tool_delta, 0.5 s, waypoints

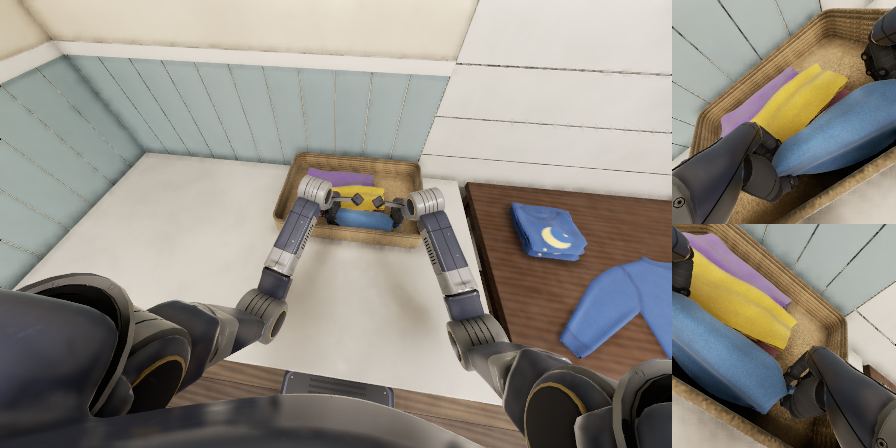R 191 618 432, -6 99 -10, 11 10 99, 9, tips 8 43 122, 21 50 125, 4 84 125, -12 62 121, -28 88 110. L -5 614 457, 5 99 -12, -18 -11 -98, 7, tips 16 -27 125, 24 -58 128, 5 -41 122, -12 -47 121, -27 -49 109. Base. Head 8 55. Camera 662, 0 82 57, 100 0 0

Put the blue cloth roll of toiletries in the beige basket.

R500497509500500500491t509519492i498484492m500500500r500500500l500501500 L499502509500500500493t502469489i495524491m500502499r500500500l500500500 B500500500 E500500
